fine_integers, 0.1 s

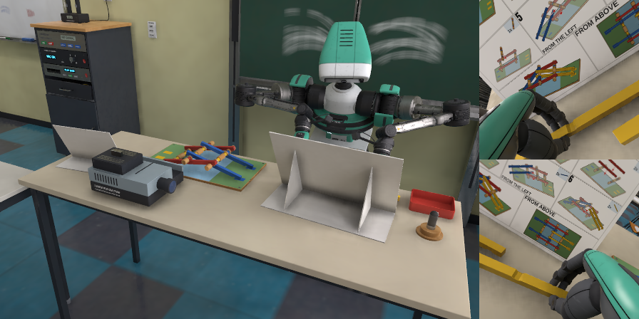R 550 -36 40, 1 18 -98, 100 -4 1, 9, tips 14 35 124, 24 58 125, 6 59 125, -10 43 55, -22 42 51. L 589 226 15, -1 0 -100, -100 -2 1, 9, tips 15 -34 124, 24 -57 125, 6 -58 125, -10 -42 57, -22 -41 51. Base. Camera 1936 310 715, -83 -37 -42, -42 91 2
54977,-3599,3978,-21684,-20938,-2001,877,1404,3452,12397,2386,5775,12535,603,5884,12493,-1001,4310,5541,-2181,4199,5082,58900,22595,1493,22422,-21966,-85,876,1488,-3382,12402,2392,-5712,12520,592,-5806,12465,-972,-4161,5651,-2173,-4148,5131,0,0,0

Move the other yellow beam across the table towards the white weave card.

54959,-3605,3995,-21679,-20952,-2039,0,1492,5158,11802,2190,4752,12149,543,5070,12085,-1015,4342,5525,-2139,4197,5078,60386,21986,4899,21464,-22973,22,0,1716,-5323,11733,2158,-4773,12151,546,-4923,12068,-978,-4202,5574,-2150,-4178,5056,-1,19,0
